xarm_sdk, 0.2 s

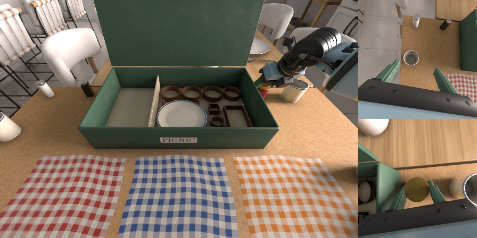R 712 -316 55, 48 7 -88, 14 -99 0, 52. L 486 533 183, 46 -10 -88, -18 -98 2, 88. Base. Head 0 48. Camera 241 0 393, 67 0 -74, 0 -100 0
right.set_servo_cartesian([712.1, -316.4, 55.3, -179.7, -28.7, 7.7])
right.set_gripper_position(404)
left.set_servo_cartesian([486.1, 532.7, 182.6, 178.8, -27.8, -9.7])
left.set_gripper_position(683)
base.move(0.0, 0.0, 0.0)
head.move(-0.1, 48.1)

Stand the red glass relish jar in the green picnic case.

right.set_servo_cartesian([712.1, -316.3, 62.3, -179.7, -28.7, 6.7])
right.set_gripper_position(327)
left.set_servo_cartesian([486.0, 532.7, 182.6, 178.8, -27.9, -9.7])
base.move(0.0, -0.2, 0.0)
